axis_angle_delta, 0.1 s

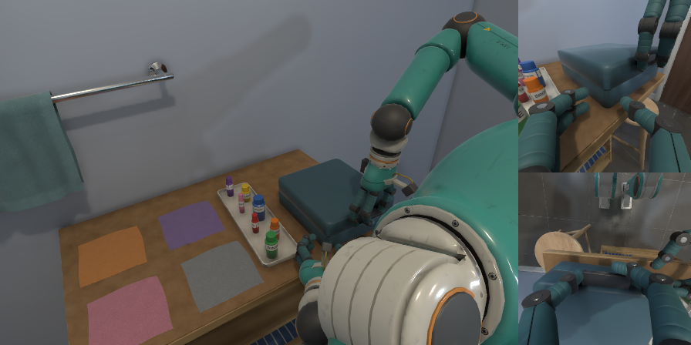R 323 -102 81, 3 1 -100, -7 100 1, 50, tips 0 -37 146, 12 17 143, -12 43 147. L 344 21 41, 67 -71 -22, -74 -66 -10, 44, tips 0 31 146, 12 -30 147, -12 -30 147. Camera -40 427 593, 71 -45 -54, -56 -83 -5

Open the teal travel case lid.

right position: 0.1 0.1 0.0; rotation: -0.10 -0.07 0.99 0.5; gripper: 3.5; thumb: 0.0 1.9 -0.4; index: 0.0 0.0 0.0; middle: 0.0 -3.0 -0.5
left position: 0.2 -0.3 0.0; gripper: 5.2; thumb: 0.0 0.4 0.0; index: 0.0 -0.4 0.0; middle: 0.0 -0.4 0.0
